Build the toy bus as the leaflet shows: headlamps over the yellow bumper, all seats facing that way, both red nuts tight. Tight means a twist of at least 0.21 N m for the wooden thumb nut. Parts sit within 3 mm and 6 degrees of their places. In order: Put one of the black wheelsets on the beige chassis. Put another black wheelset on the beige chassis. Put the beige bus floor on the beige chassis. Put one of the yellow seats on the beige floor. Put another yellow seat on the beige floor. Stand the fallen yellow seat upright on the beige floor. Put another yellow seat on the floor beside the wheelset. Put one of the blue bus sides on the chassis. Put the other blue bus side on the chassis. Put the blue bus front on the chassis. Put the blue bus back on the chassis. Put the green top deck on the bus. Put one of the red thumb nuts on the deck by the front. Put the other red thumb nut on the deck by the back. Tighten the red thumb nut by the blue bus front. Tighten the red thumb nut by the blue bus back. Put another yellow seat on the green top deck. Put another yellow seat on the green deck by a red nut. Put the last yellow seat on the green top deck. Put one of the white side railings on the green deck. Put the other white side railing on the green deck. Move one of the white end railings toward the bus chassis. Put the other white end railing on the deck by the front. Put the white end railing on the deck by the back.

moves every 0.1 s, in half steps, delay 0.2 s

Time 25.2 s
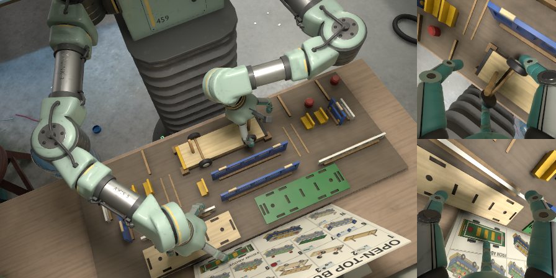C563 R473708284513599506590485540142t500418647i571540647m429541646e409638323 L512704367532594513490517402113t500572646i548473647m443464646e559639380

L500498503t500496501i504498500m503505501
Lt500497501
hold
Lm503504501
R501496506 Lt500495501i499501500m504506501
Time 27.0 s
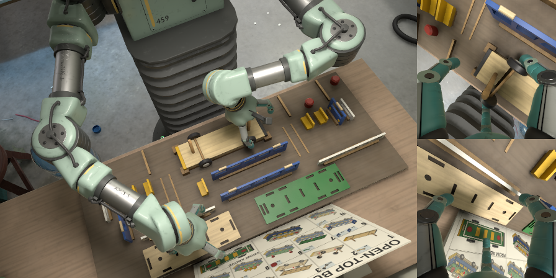C563 R473708284513599506590485540124t500429647i561535647m440535647e409638323 L512707367532594513491517402119t500573647i553469647m441465646e558640380

Rt500505500i491494500m510494500 L499514502t500489501i492505500m511510501
Rt500507500i490494500m510494500 L500510503t500488501i490506500m513512501
Rt500508500i490494500m510494500 L500508503500500500500t500490501i494503500m511511501
Rt500509500i490495500m510494500 L500510503t500493501i500499500m507511501
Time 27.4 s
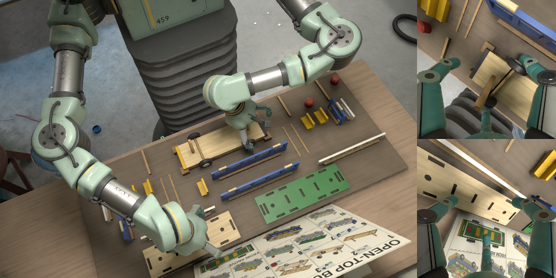C563 R473708284513599506590485540099t500438647i549528647m453527647e409638323 L511711366532594513492516402114t500571647i549472647m442464646e558644381

Rt500509500i490494500m510494500 L500510503t500495501i504497500m505510501
Rt500509500i489494500m510494500 Lt501496501i506497500m504508501
Rt500508500i489494500m510494500 Li506497500m503506501
Rt500511500i494497500m504498500 Lt500496501
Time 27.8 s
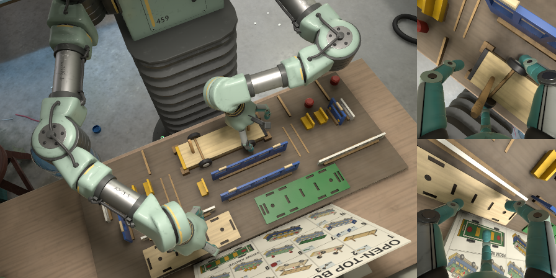C563 R473708284513599506590485540077t500447647i538522647m463521647e409638323 L511713367532594513492516402113t500572646i547473647m443464646e558644381

Rt500512500i495497500m504498500 Li503498499m503505501
Rt500513500i497498500m503498500 Lt500497500
Rt500502499i496498499m503498499 Lt500497501i502499500
Rt500505498i491495497m508495497
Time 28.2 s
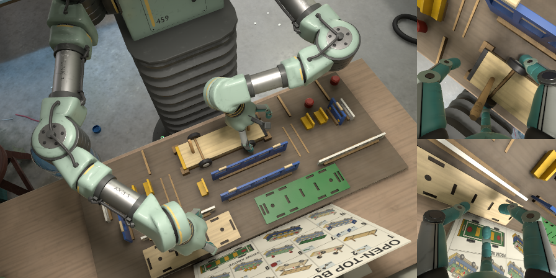C563 R473708284513599506590485540055t500460647i529517647m471517647e409638323 L511713367532594513492516402118t500572646i552470647m442464646e558645381

Rt500502500i499499500m501500500 Lt500497501i501499500m503504501
Rt500507499i495497499m505498499 Lt500496501m503505501
Rt500509498i493496497m508496498 Lt500492501i495503500m507508501
Rt500499500i502501501m498501501 Lt500490501i493504500m509509501
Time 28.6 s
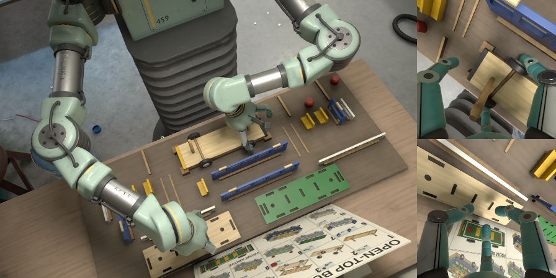C563 R473708284513599506590485540041t500467646i522513645m477513645e409638323 L511714367532594513492516402120t500573646i554469647m442464646e558645381

Rt500499501i505503502m495503502 Lt500491501
Lt500494501i499501500m507509501
Rt500500501 Lt500495501i502499500m504508501
Lt500496501i504498500m504507501
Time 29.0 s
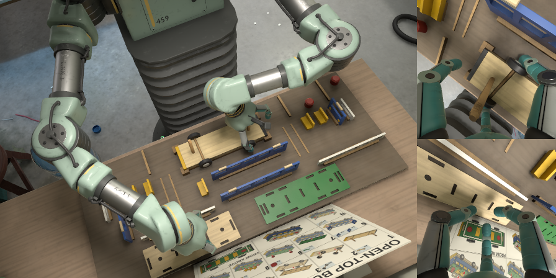C563 R473708284513599506590485540039t500470646i522513646m478513646e409638323 L511714367532594513492516402114t500571646i549472647m442464646e558645381

Rm499500500 Lt500496501i504498500m503506501
R500502503 Lt500498501i501499500m502504501
R500514503 Lt500499500i498501500m501501500
R500530503 Lt500501500i499501500m500499500
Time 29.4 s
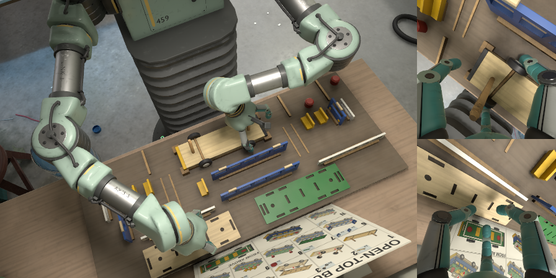C563 R473708284513599506590485540043t500470647i525515647m474515647e409638323 L511714367532594513492516402117t500572646i551470647m442464646e558645381

R500542503498500499500 Lt500502500i501500500m498499500
R500544503 Lt500504500i503498500m497498500
R502538504 Lt500505500i507495500m495498500
R500526503 Lt500508500i518490500m489495500
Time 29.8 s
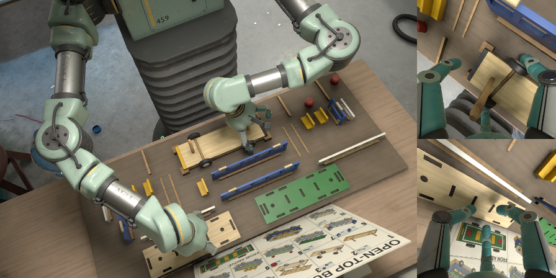C563 R473712284513599506590485540044t500470647i525515647m474515647e410641323 L511714367532594513492516402119t500574646i551471647m441463646e558645381

R502514501 Li517490499
R501506498 Lm494498501
R505500494
R506498489 Lm500501501
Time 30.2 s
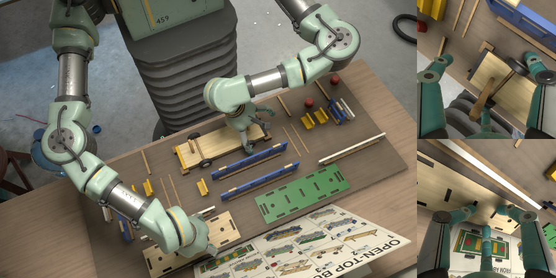C563 R473718284514599506590485541043t500471647i525515647m474515647e411644323 L511714367532594513492516402142t500583646i569460647m429458646e558645381

R507498488t500498500 Lt500499500
R506496489 Li501500500
R504494495
R500484503
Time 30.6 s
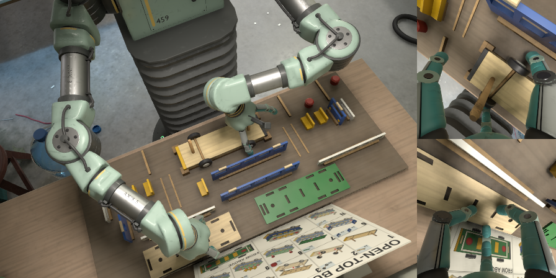C563 R474718282514599506590485540043t500471646i525515647m474515647e414644324 L511714367532594513492516402142t500582646i570459646m429458647e558645381

R498468506
R497460508
R498466506
hold
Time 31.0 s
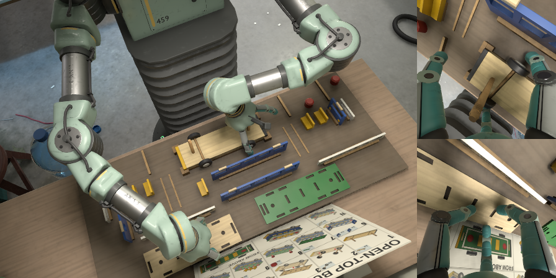C563 R475716281514599506590485540044t500470646i525515647m474515647e414643323 L511714367532594513492516402142t500582646i571459646m429458647e558645381

Rt500501500
hold
hold
R487492498499500504500t500493500i506504500m494503500 L500482503t500499500i499500500m501501500
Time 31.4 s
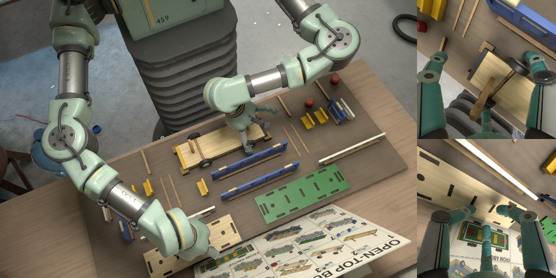C563 R474712281514599506590485541043t500470646i525515647m474515647e413641323 L511714367532594513492516402142t500582646i571459646m429458647e558645381

R470488493497500508500t500485500i514508500m487508500 L500460503500498500500
R442482481495500514500t500478500i519511500m482511500 L508424503499494504500
R419478474491500518500t500484500 L518400503501486508500
R407476470490500523500 L534402505501478516500
R412476471490500523500 L548422506503468520500
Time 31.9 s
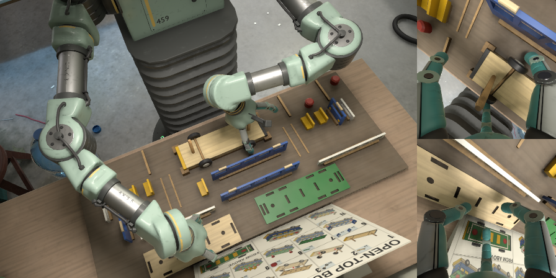C563 R471712280511599505591488541069t500456647i536521647m463521647e411640323 L512709367531594513493516402142t500581646i570459646m430459647e558642380

R430480477491500518500 L557452508502462524500
R451484485493500512500m499500500 L562474507501458526500e579522578
R472490494497500508500 L562492507499458527500e574538584
L562502507497458528500
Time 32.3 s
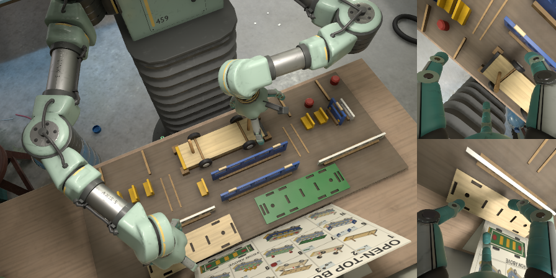C563 R457708275499600500591501541088t500448646i545526647m455526647e406635322 L517696367520596517506517402142t500581646i570459646m430459647e568635387

L561510509497458528500
L561514509495458526500
L560516510493458525500
L560516510491458526500
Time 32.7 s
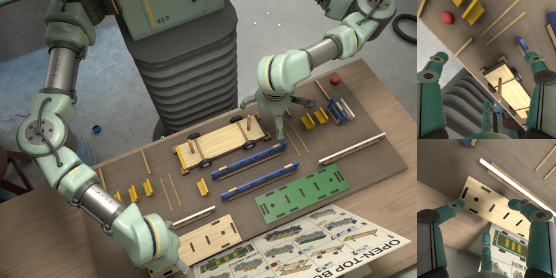C563 R453707273496600498591504541088t500448646i545526647m455526647e404634322 L526696368501598519525518405142t500581646i570459646m430459647e580641401

L560516510491458526500
L560516510489458524500
L560514510488458523500
L560516510486456522500
